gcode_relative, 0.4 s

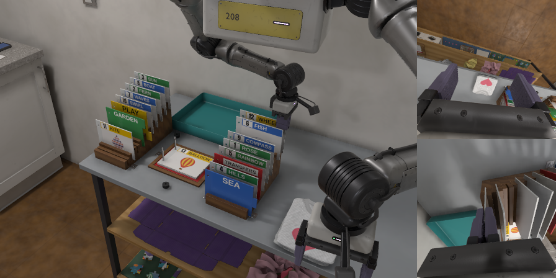R -108 52 219, 0 0 -100, 99 -12 0, 2. L 536 289 387, 0 0 -100, 0 -100 0, 94. Base. Camera 1016 275 943, -75 -33 -57, -40 92 0

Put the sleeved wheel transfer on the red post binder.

T1 G91 G1 X-1.4 Y-1.1 Z36.0 A-0.1 B-0.6 C0.0 S0.1
